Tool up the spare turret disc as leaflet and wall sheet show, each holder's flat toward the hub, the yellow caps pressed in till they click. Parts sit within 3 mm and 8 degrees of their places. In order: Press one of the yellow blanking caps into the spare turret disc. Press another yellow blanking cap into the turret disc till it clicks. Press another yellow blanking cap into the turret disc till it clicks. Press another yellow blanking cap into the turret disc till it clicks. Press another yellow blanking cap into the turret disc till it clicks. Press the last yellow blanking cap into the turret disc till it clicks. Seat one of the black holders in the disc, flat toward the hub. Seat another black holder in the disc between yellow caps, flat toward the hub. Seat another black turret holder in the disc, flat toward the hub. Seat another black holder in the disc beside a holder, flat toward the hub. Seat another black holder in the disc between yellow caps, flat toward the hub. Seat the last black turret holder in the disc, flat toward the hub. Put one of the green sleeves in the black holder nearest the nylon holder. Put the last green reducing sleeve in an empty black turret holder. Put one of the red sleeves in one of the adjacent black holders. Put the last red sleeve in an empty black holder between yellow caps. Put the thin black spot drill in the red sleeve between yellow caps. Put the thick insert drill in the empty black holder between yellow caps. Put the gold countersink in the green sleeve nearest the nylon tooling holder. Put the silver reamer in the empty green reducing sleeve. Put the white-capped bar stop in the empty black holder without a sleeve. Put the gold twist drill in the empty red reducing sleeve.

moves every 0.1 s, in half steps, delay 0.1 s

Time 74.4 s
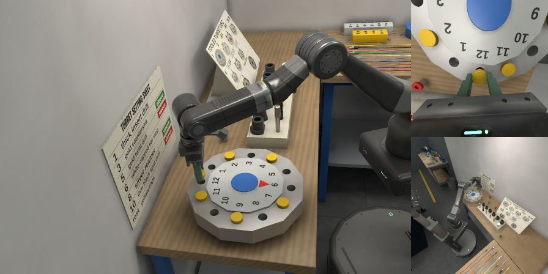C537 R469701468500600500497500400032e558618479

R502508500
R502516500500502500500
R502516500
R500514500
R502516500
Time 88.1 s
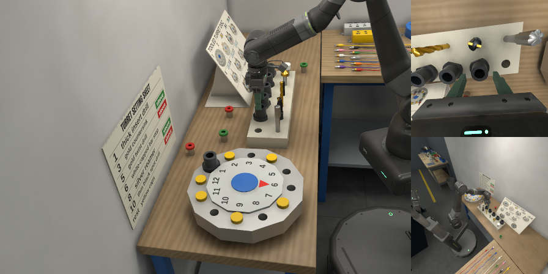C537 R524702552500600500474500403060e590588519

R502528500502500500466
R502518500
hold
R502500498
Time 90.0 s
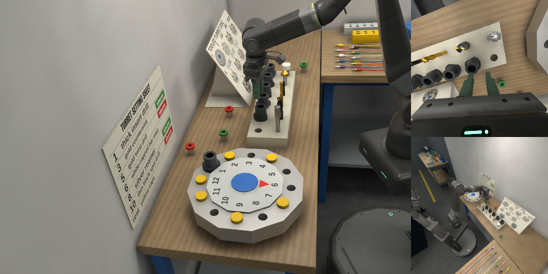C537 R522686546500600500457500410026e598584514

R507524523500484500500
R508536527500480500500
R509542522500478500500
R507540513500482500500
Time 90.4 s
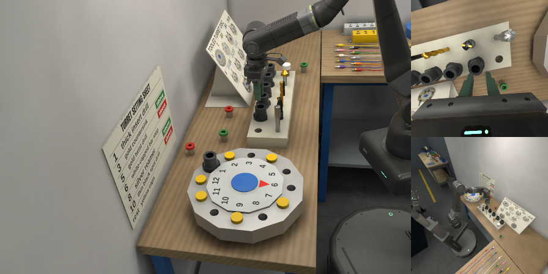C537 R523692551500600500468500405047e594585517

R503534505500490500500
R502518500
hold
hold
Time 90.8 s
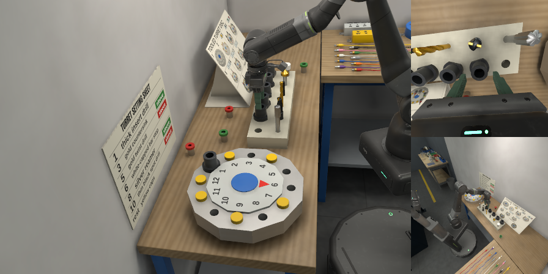C537 R524698552500600500474500403060e592587518

R502498500
R502502500
R502518500
R504532499
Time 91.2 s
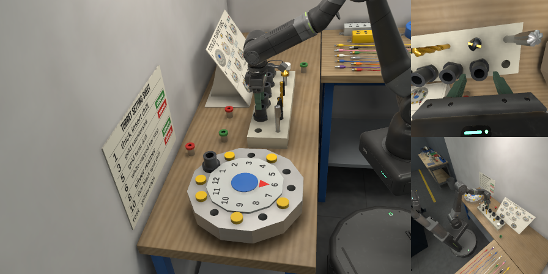C537 R524700552500600500474500403060e591587518

R502534500
R502528500500500502466
R502518500
R502508500
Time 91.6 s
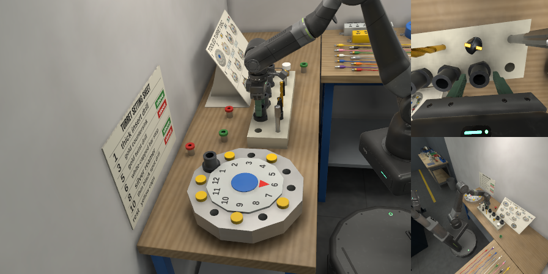C537 R524706552500600500474500403060e588589519

hold
hold
hold
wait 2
R504476499
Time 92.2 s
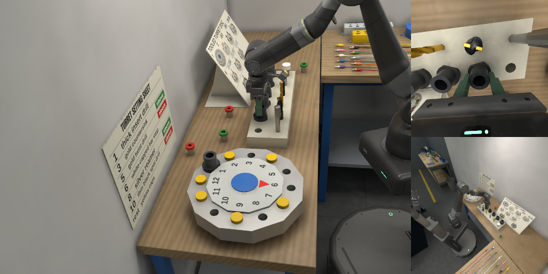C537 R524707552500600500474500403041e587589519

R504450499
R504422499500500500500
R501412496500502500500
R497420480500514500500
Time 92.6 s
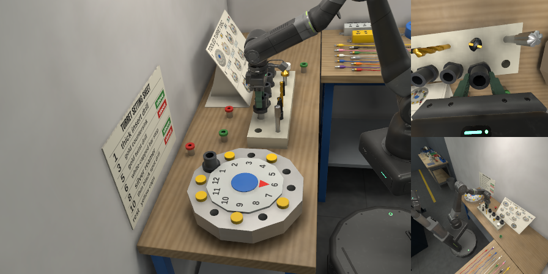C537 R524691552500600500472500404041e595585517

R492442465500528500500
R491466459500534500500
R493482461500534500500
R493486463500534500500
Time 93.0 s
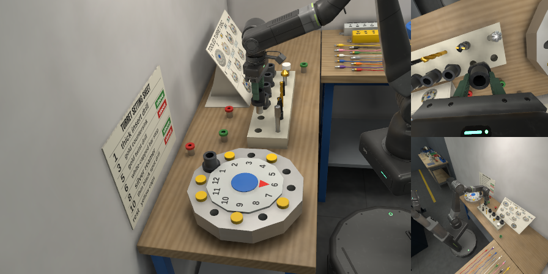C537 R522685543500600500449500414041e598583514

R493486463500534500500
R493488463500534500500
R493490461500534500500
R493490461500534502500
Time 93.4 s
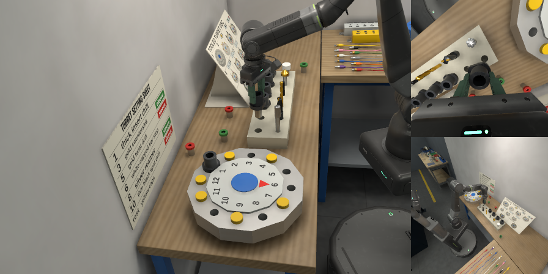C537 R520684536500600500430500428041e598583510

R493492461500534502500
R495492462500534500500
R493492463500536500500
R493492461500534500500
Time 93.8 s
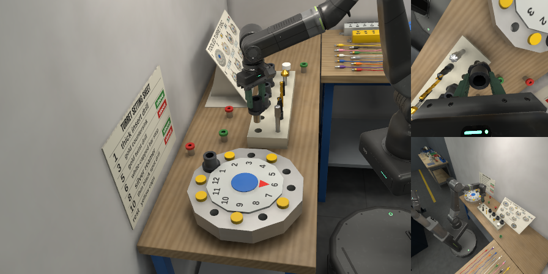C537 R518683528500600500414500450041e598583507

R493492461500534500500
R493492463498534500500
R493490463498534502500
R493490463500534502500
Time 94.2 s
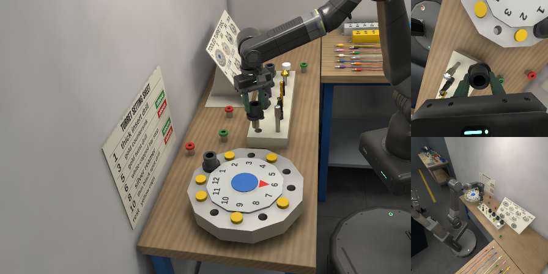C537 R516683518500600500403500477041e598583505

R493492461500534500500
R493494461500534500500
R493492463500534500500
R493492463500534500500
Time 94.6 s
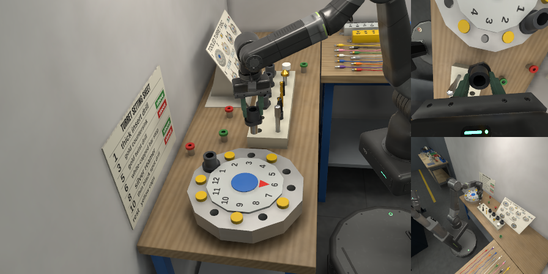C537 R514682511500600500400500501041e597584502

R493494463500534500500
R493496463500534500500
R493496461500534500500
R492500457500534500500
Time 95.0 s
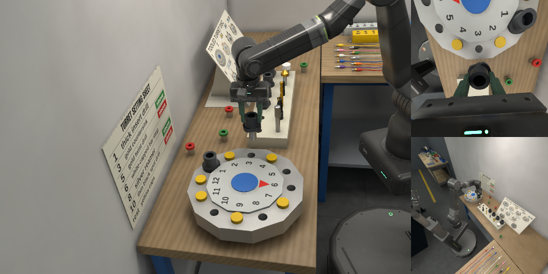C537 R512682502500600501404500527041e596584498

R491506453500532502500
R491514461500524502500
R495520470498512500500
R499512486498506500500
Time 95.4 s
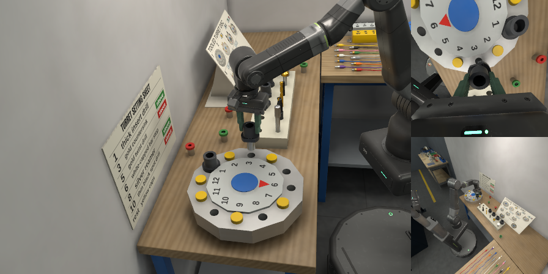C537 R510686493500600500410500544041e593586495

hold
hold
hold
hold
hold
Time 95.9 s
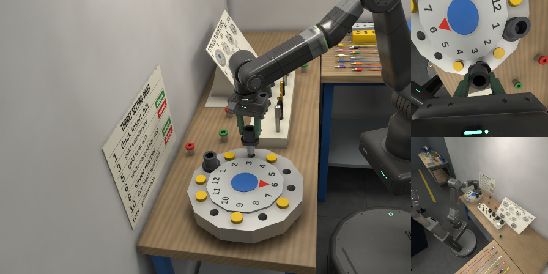C537 R510687493500600500411500545041e593586495

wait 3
R500502500502500500500
R500510500
R502514500
R502516502
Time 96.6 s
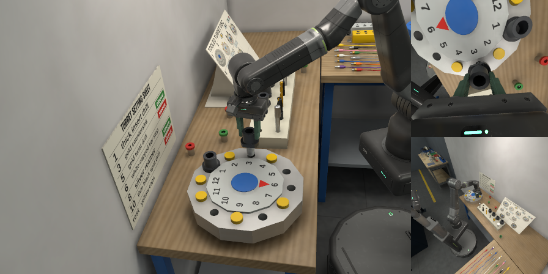C537 R509690493500600501411500545041e591587494

R502522502
R502530502
R502530502
R502526502
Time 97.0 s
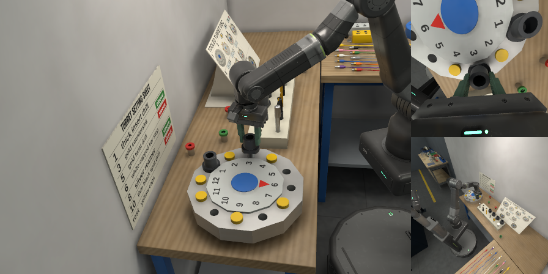C537 R509697493500600501411500545041e588589493

R502522502
R502516502
R502506502
hold
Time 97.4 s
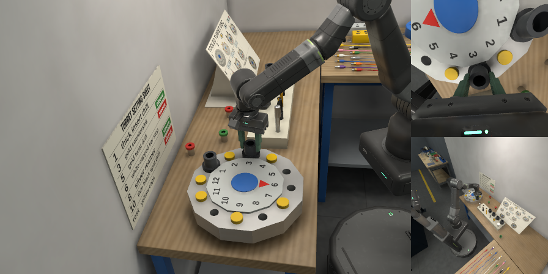C537 R509701493500600500411500545041e586590493

hold
R500502502502500500512
R500500502
hold
R502498500
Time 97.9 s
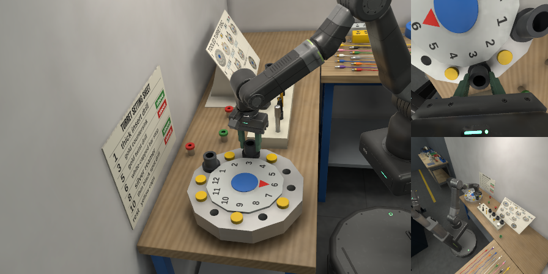C537 R509701493500600500411500545042e586590493

hold
R502496500
R502488502
R502480502
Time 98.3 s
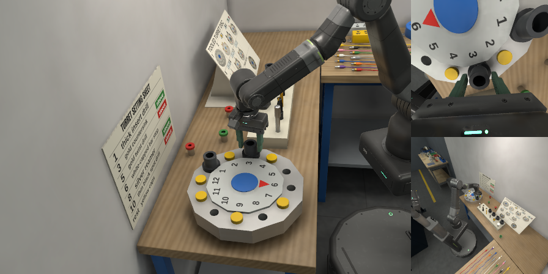C537 R509699493500600501411500545053e586590493

R502472502
R503466503500496500500
R507464521500486500500
R511466540500474500507
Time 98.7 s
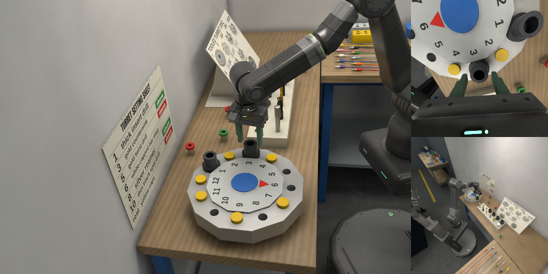C537 R510692496500600501407500538053e590588495

R513474548498466500500
R513488546500464500500
R512496544500466500500
R512496544500466498500
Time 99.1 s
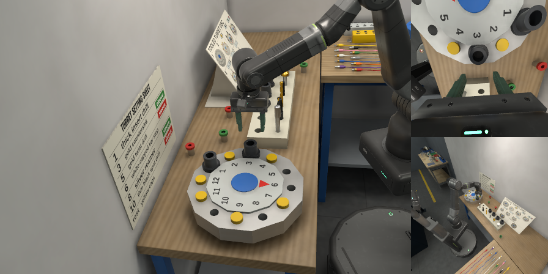C537 R512690505500600501401500515060e593586499

R513496546500466500500
R512500544500466500500
R514500544502466500500
R514500544502466500500
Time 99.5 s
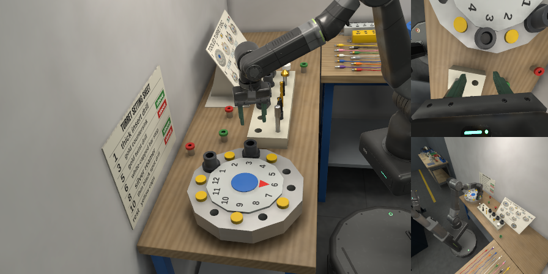C537 R515690516500600501401500485060e594585503

R512500544500466500500
R512500544500466500500
R512500544500464500500
R512500544500464500500
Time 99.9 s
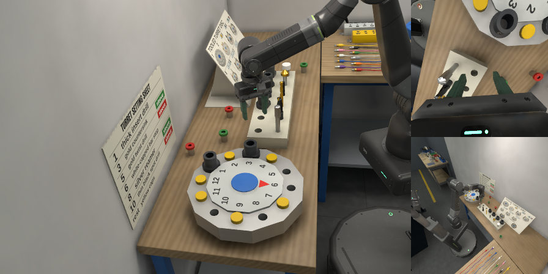C537 R517690525500600500407500462060e595585507

R512500544500466500500
R514500544500466500500
R515500546502466500500
R512500544502466500500
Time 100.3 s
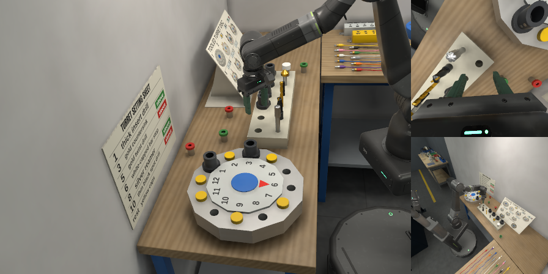C537 R520691536500600501423501436060e595585510

R512500544500466500500
R514500544500466500500
R514500544500466500500
R512500544500466500500
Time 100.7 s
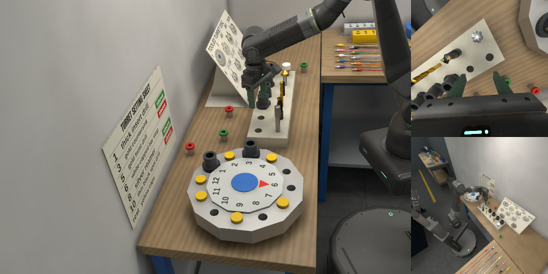C537 R522691546500600500442500418060e595585514

R512500544500466500500
R512500542502464500500
R512500542502464500500
R512502544500466500500
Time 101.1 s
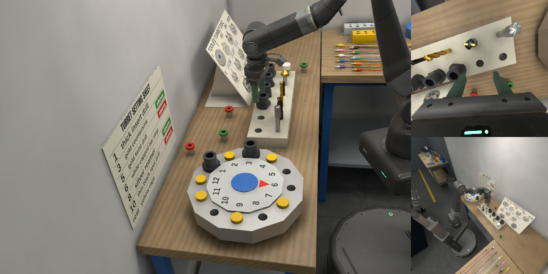C537 R524691556500600500466500406060e595585518

R514504544500466500500
R514506544500466500500
R513510548500466500500
R514516550502468500500
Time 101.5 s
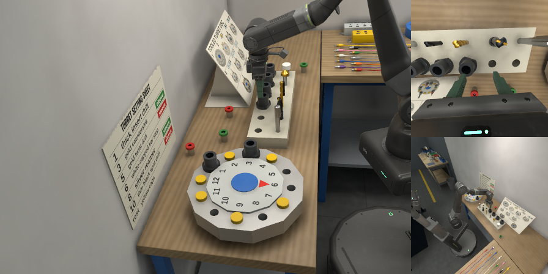C537 R527693566500600500489500401060e594587523

R511524540502478500500
R508526527500488500500
R505516513
hold
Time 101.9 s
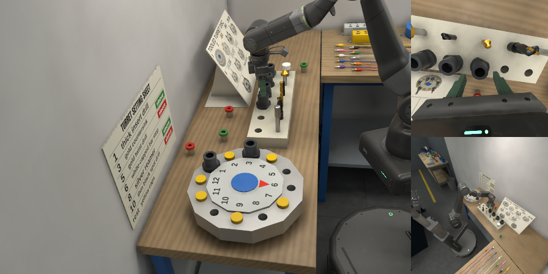C537 R528698573500600500501500400060e591589527

hold
hold
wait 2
R503498495
hold
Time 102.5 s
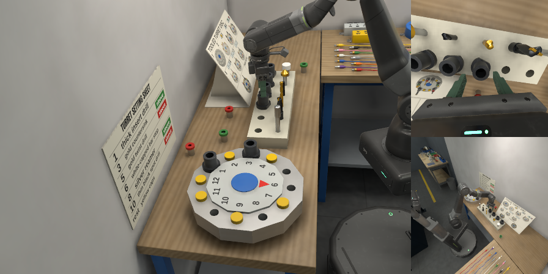C537 R528698572500600500500500400060e591589527

hold
hold
R503516497500500502500
R505534495
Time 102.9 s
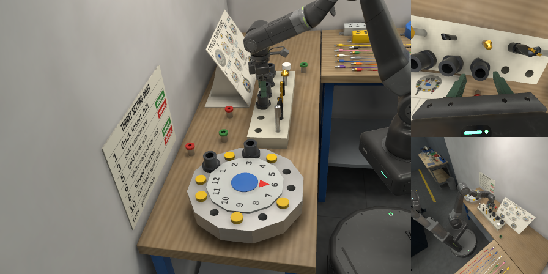C537 R528700572500600500500500400060e591589527

R503536495
R502528498500500500466
R502518500
R502508500
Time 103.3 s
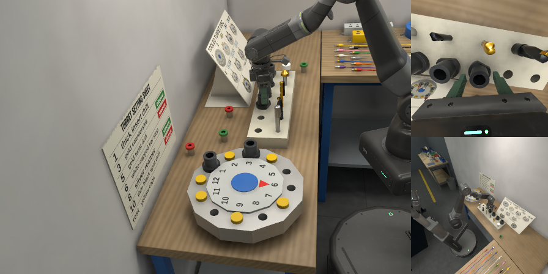C537 R528707572500600500500500400047e588591528

hold
hold
R503498497
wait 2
R503476497
R503450497
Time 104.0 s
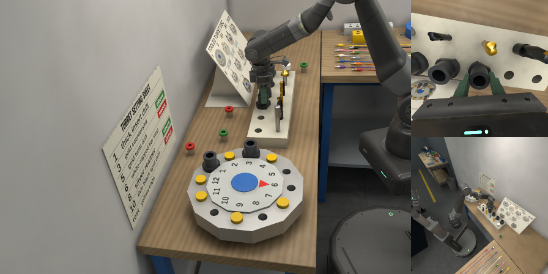C537 R528706572500600500500500400041e588591528

R502422498
R502404498500504502500
R503402495500516500500
R502408491500528500500
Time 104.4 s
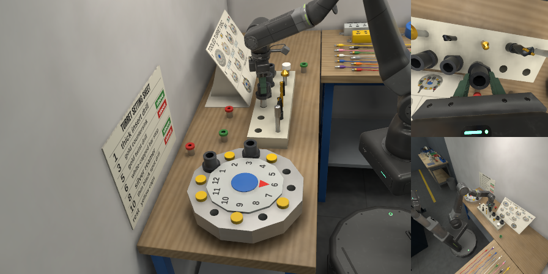C537 R529690571500600500497500400041e597586524

R501420485500534500500
R501428479500536502500
R503436470500536502500
R506440462500536500500
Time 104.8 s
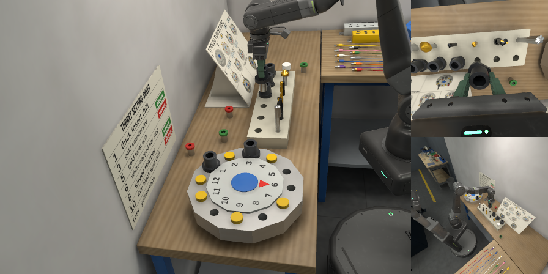C537 R529674568500600500472500404041e603582520

R504448454500536500500
R504456446500536500500
R506466439500536500500
R508474435500536500500
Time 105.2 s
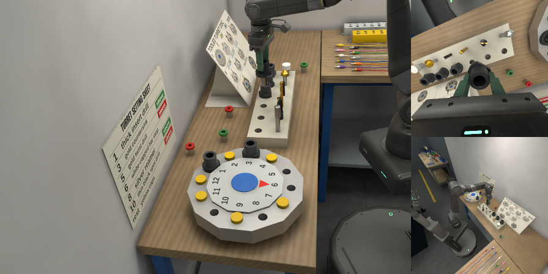C537 R529663555500600500443501418041e609579515

R505482433500536502500
R505490433500538502500
R507494433498538500500
R507500433498536500500
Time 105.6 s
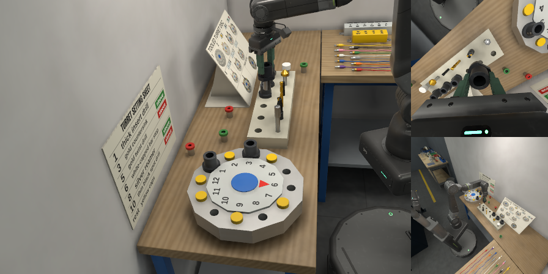C537 R530662541500600500422500437041e614578510

R505502433500536500500
R507506433500536500500
R506508435500536500500
R506510435498536500500
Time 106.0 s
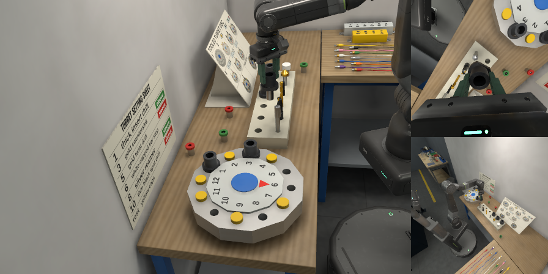C537 R531664526500600501408500461041e617577506

R506512435498536500500
R508512437500536500500
R506512437500536502500
R506514435500536500500
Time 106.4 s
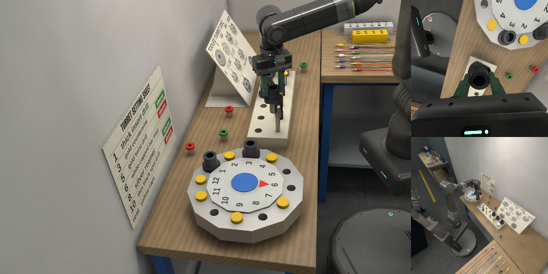C537 R532668512500600501401500488041e618576503

R506514435500536500500
R506514437498536500500
R508512437498538500500
R506512437500538500500
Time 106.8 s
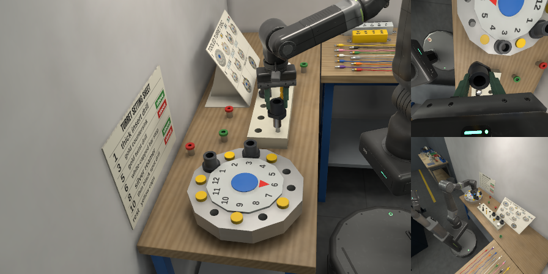C537 R533672499500600500401500513041e618577500

R506514435500536500500
R506514437500536500500
R506516439500536500500
R506518439498536500500
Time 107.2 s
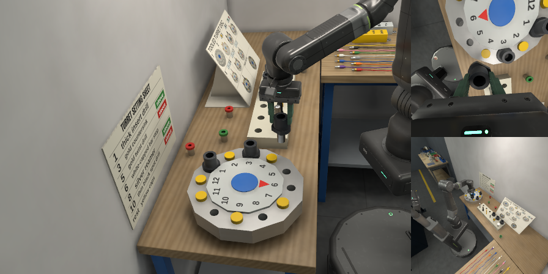C537 R533676485500600501408500540041e616578496

R506524437498534502500
R505528439500532502500
R506532454500522500500
R503530470500512500500
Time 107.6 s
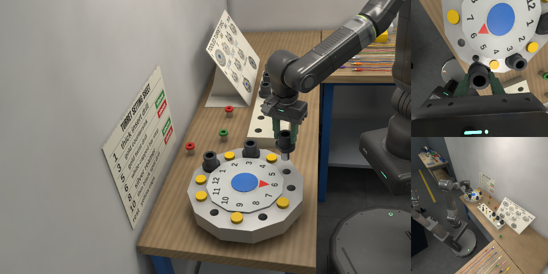C537 R534683471499600501421499562041e612579491

R504516489
R504502499
hold
R500494502
